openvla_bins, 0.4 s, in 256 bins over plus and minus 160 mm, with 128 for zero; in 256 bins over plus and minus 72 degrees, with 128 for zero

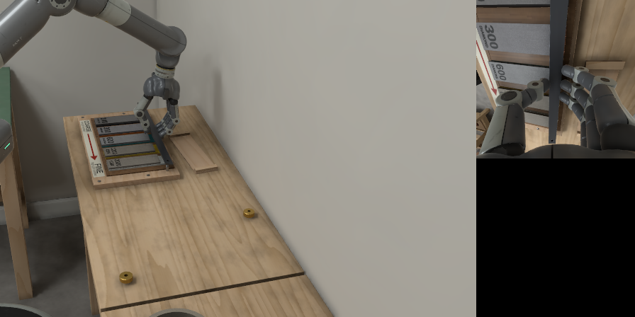R -263 -98 1957, -22 89 41, 92 6 38, 18, tips 0 -22 175, 30 19 178, 0 19 178, -30 19 178. Base. Camera 911, 4 -88 -47

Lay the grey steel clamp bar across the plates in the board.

128 130 130 128 128 128 6 128 128 128 128 128 128 128 128 128 128 128 128 128 128 128
